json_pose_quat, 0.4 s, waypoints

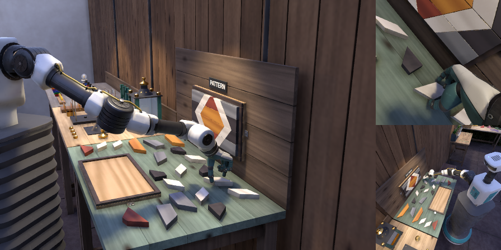R 343 -725 32, 3 -1 -100, 91 -41 3, 36, tips 15 11 125, 15 82 125, 6 43 75, -10 40 67, -21 39 60. Base. Camera -958 -1132 622, 89 36 -27, 38 -93 -1
{"arm": {"position": [0.343, -0.725, 0.032], "rotation": [0.011, 0.839, 0.545, 0.011], "gripper": 0.036, "thumb": [0.015, 0.011, 0.125], "index": [0.015, 0.082, 0.125], "middle": [0.006, 0.043, 0.075], "ring": [-0.010, 0.040, 0.067], "little": [-0.021, 0.039, 0.060]}, "base": [0.000, 0.000, 0.000]}

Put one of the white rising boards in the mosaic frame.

{"arm": {"position": [0.344, -0.725, 0.024], "rotation": [0.010, 0.839, 0.544, 0.007], "gripper": 0.028, "thumb": [0.015, 0.015, 0.125], "index": [0.015, 0.074, 0.125], "middle": [0.006, 0.043, 0.074]}}
